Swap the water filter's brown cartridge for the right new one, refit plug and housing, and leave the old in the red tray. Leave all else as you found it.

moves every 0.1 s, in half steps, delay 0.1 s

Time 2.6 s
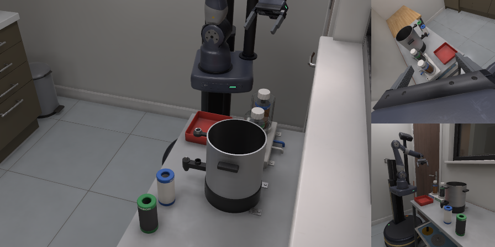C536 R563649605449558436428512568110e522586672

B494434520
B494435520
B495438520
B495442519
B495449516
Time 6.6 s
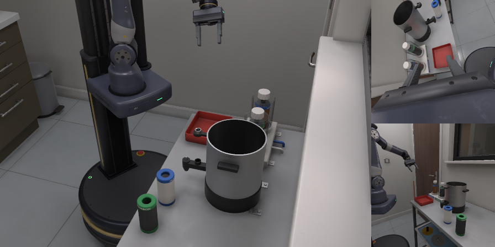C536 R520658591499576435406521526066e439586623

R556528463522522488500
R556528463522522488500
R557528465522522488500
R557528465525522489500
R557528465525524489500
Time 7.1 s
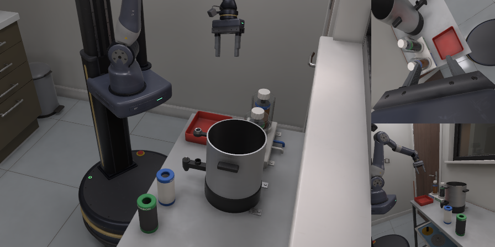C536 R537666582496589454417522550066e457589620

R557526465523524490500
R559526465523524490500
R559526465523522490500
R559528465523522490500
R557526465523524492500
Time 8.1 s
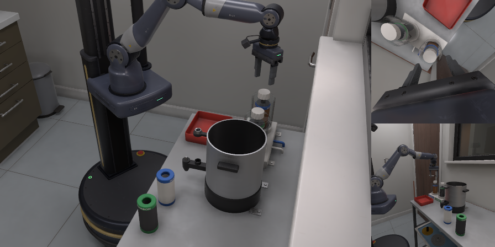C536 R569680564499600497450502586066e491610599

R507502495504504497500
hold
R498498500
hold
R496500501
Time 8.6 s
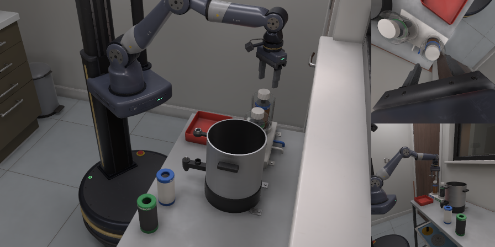C536 R571681562500600500452500588066e494614596

R492508499
R487520496500500500492
R485540495
R487552494
R491548496
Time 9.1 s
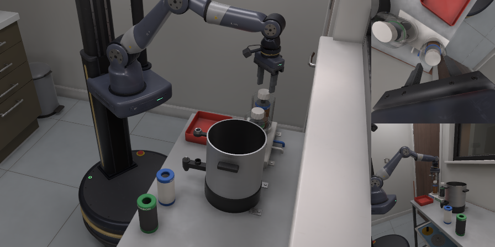C536 R569688562500600500452500588058e493614596

R494532499
R496514501
hold
hold
R496498501500500500475
hold
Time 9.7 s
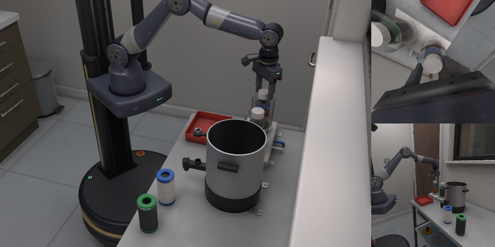C536 R569694561500600500452500588058e494615595

hold
hold
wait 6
R496494501
R494494501
hold
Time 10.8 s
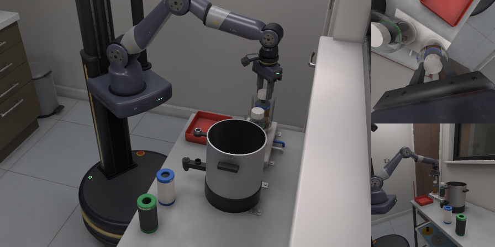C536 R569694561499600500452500588043e494615595

hold
R494494501502482500500
R494494501502462500500
R494494501500444500500
R494492501500428500500
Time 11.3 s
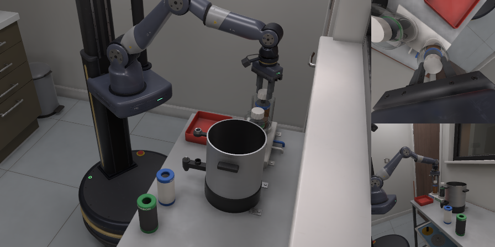C536 R569694561500600500442500581043e494614595

R494492501500412500500
R494492501500400502500
R494492499500396502500
R494490499500394502500
R494490499500394502500
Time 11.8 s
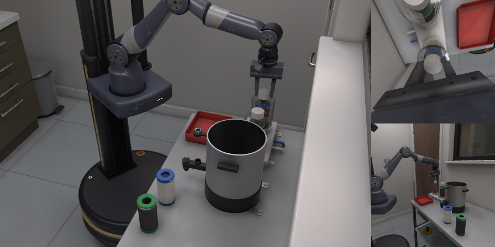C536 R569694561501600500401501514043e493614595

R494490501500396502500
R494488501499394504500
R496488501499400504500
R496488499498438502500
R494488499498478502500
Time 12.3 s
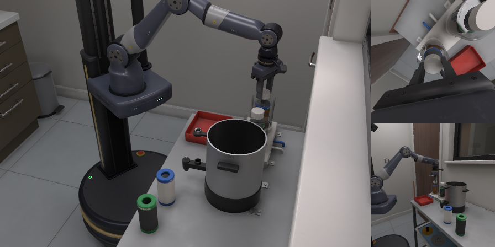C536 R569694561501600501432501427043e493614595

hold
hold
R496492501498502502510
R496496501498504502509
R496498501498512502500
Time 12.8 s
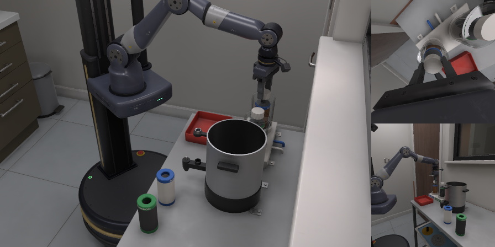C536 R568693561501600500439501421049e493614595

R496502499500526502500
R498500498500558500500
R496498501500590500500
R496498503500606500500
R498498500500610498500
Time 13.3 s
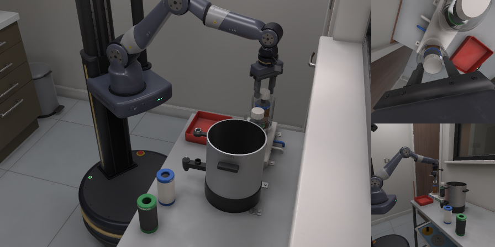C536 R568694561500600500407500462052e494614595

R498498498500608498500
R496498501500608500500
R496498501500610500500
R498498500500610498500
R498496500500608498500
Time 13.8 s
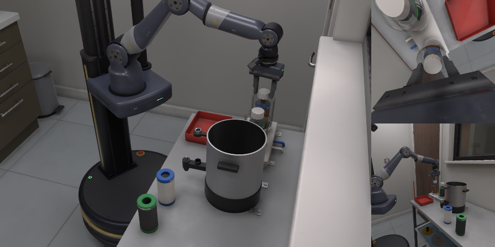C536 R568694561500600500419500559052e494614595

R496496501500608500500
R496498501500608500500
R496498501500610498500
R498498500500610498500
R498498498500608498500
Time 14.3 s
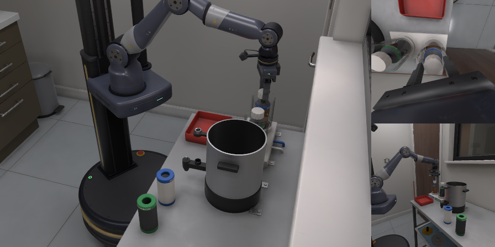C536 R568694562500600500508500600052e493614595

R498498498500608500500
R496496501500610500500
R496498501500608498500
R496498501500608498500
R496498501500608498500
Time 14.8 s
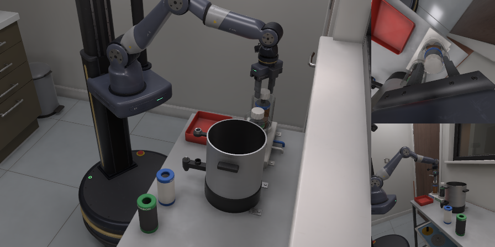C536 R568694561500600500589500546052e494614595

R498498500500608498500
R498496500500608498500
R498498500500610498500
R496498501500610498500
R496498501500608498500
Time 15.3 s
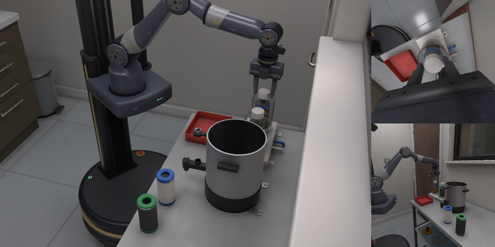C536 R568694561500600500586500449052e493614595

R498496498500610498500
R498498498500610500500
R496498501500610500500
R496498501500600498481
R498496500500566498500
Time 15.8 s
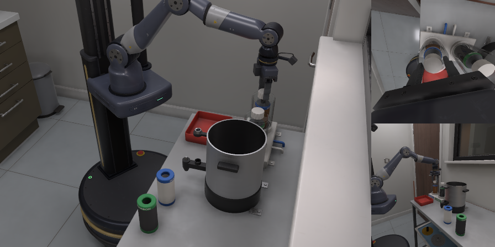C536 R568693561499600500501500400052e494614595

R498498500500520500500
R498498500500460500500
R498498500500414500500
R498496500500392500500
R498496500500388500500
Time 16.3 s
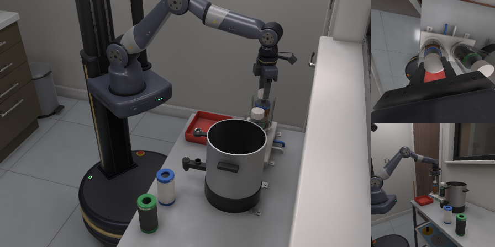C536 R568693561500600500523500403042e493614595

R498496500500388502500
R496496501500388502500
R496496503500390502500
R496496503500388502500
R496496503500388502500
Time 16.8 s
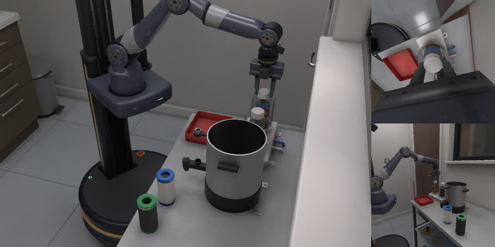C536 R569693561501600500596499471042e493614595

R494496503498390502500
R494494503498388502500
R494494503498388502500
R494494503499388504500
R492494503499390504500
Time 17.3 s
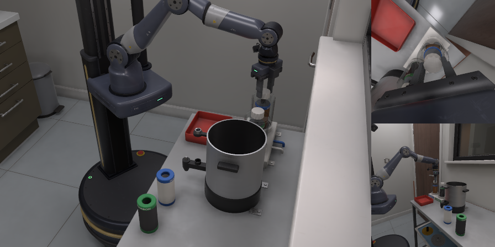C536 R569693561501600501573499568042e493614595

R492494501499390504500
R492494501497390505500
R492494501496388503500
R492494501496388503500
R492494499496388503500
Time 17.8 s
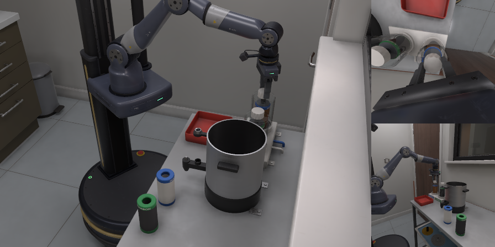C536 R569693562501600502478499598042e493614595

R492492499496390503500
R492492499496388501500
R494492499496386501500
R493492497496390501500
R493492497496390501500
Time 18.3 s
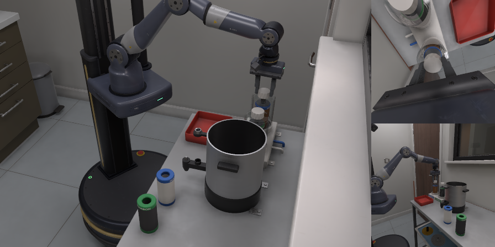C536 R569693562500600502405499530042e493614595

R495492497496388499500
R495492497498388498500
R495492497498388500500
R496492499498396500500
R496492499498436500500
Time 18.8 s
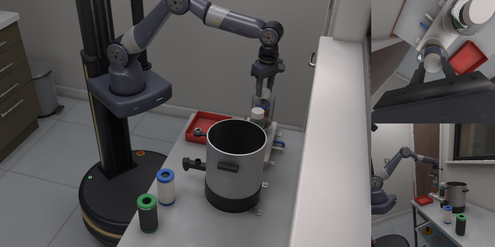C536 R568692562500600501425500433042e493614595

R498492498498476498500
hold
hold
R498494498498502500510
R498494498498506500500
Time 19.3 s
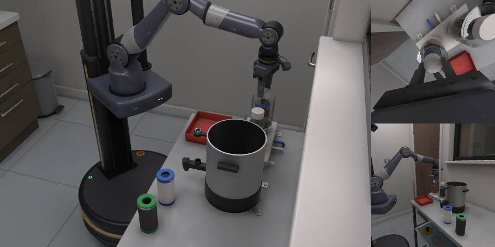C536 R568692562500600501440500420042e493614595

R498496498498514498500
R496500501500526500500
R496500501500558500500
R496500501500590498500
R496498501500606498500
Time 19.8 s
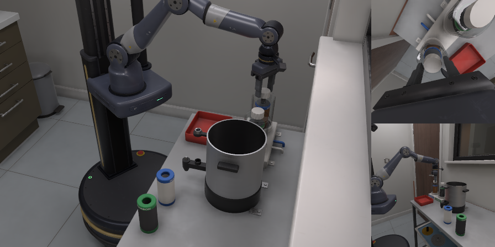C536 R568692561500600500417500444052e493614595

R498498500500608500500
R498498500500608500500
R496500501500608498500
R496498501500610498500
R498498500500610498500
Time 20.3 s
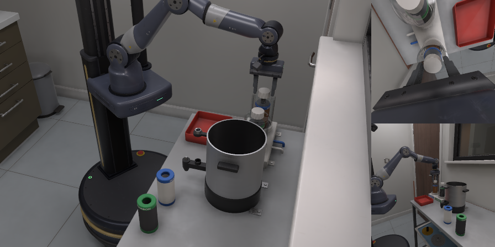C536 R568692561500600500409500541052e493614595

R498498500500608500500
R496498501500610500500
R496498501500608498500
R498498500500608498500
R498498498500608498500
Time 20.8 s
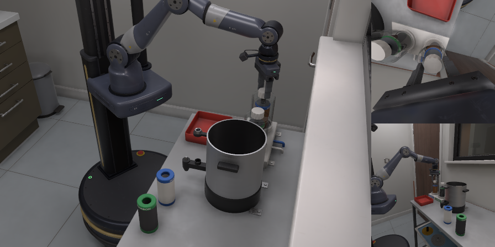C536 R568692562500600500487500599052e493614595

R496498499500608498500
R496498501500610498500
R498498500500610498500
R498498500500608500500
R496498501502608498500
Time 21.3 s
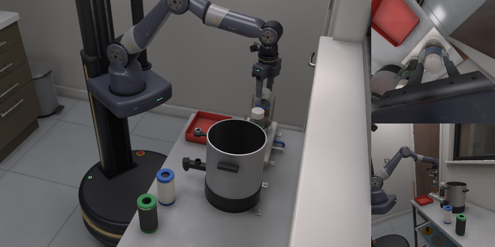C536 R568692561500600499578500563052e493614595

R496498501500608498500
R496498501500610498500
R498498500500610498500
R498498498500608498500
R498498498500606498500
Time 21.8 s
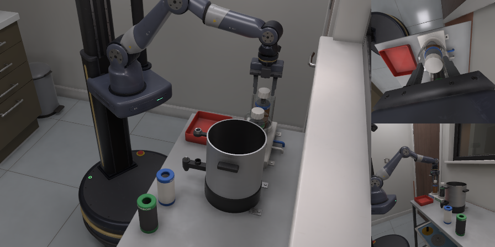C536 R568692561500600500594500466052e493614595

R496498501500608498500
R496498501500610498500
R498498500500610500500
R498498500500610500500
R498498500500600498480
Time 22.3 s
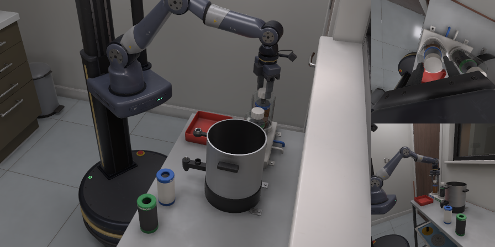C536 R568692561499600500521500402052e493614595

R496498501500566498500
R496498501500520498500
R496498501500462500500
R496498501500414500500
R496498501500392500500
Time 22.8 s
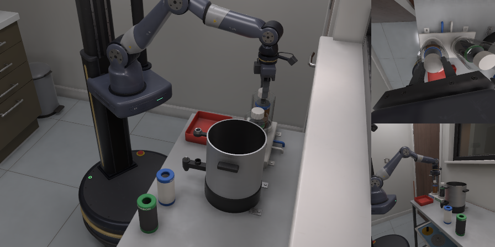C536 R568692561500600500503500400043e493614595

R496496501500388502500
R496496501500388502500
R496496501500390502500
R496496501500388502500
R496496501500388502500
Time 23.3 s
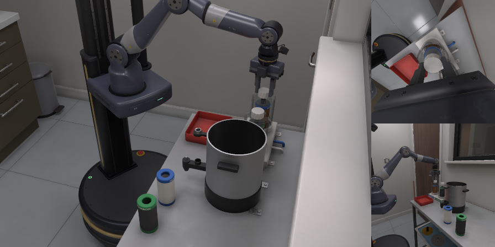C536 R569692561501600500588499452043e493614595

R496496501498388502500
R494496501499390504500
R494496501499388504500
R494496501499388504500
R494494501499390504500
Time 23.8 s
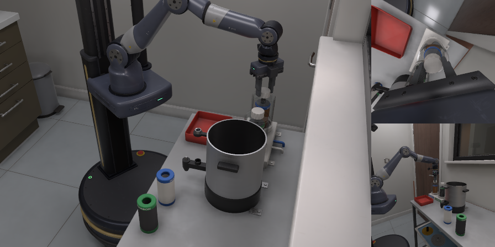C536 R569692561501600501585498552043e493613595

R494494501497388505500
R494494501496388503500
R494494501496390503500
R494494501496390503500
R494494499496390503500
